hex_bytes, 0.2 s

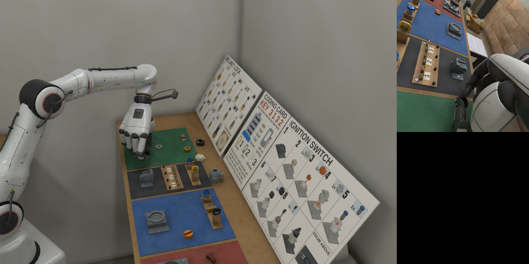R -204 766 1190, -1 100 -4, -18 -4 -98, 11, tips 24 42 154, 25 87 157, 9 62 98, -14 58 87, -30 57 79. Base. Camera 800, -1 49 87, 100 1 0

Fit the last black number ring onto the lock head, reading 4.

7E57E466580580676FF118008008007FE7F27FB800800800800800800800800800800800800
